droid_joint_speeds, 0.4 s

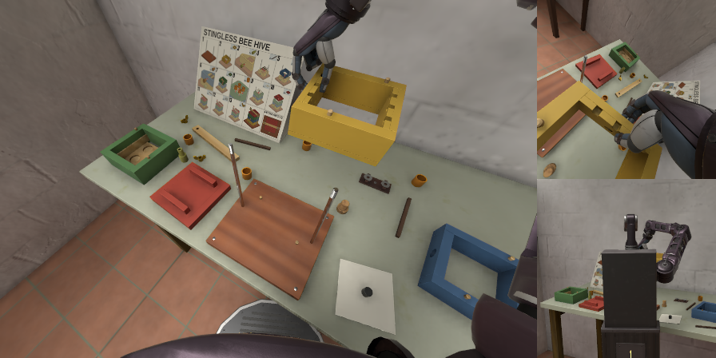R joints 125 26 -110 77 130 -74 -22, 512 -51 311, -12 -23 -96, 36 90 -26, 17, tips 12 25 104, 20 54 104, 5 55 105, -8 35 47, -18 35 43. Torso joints 627. Base. Camera 126 4 520, 60 5 -80, 8 -100 0

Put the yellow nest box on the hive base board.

[0.08, -0.03, 0.07, 0.17, 0.24, -0.11, -0.51, 0.98, 0.000, 0.000, 0.000, 0.000, 0.000, 0.000, 0.000, 0.000, 0.000, 0.000, 0.000, 0.000, 0.000, 0.000, 0.000, 0.000, 0.000, 0.000, 0.000]
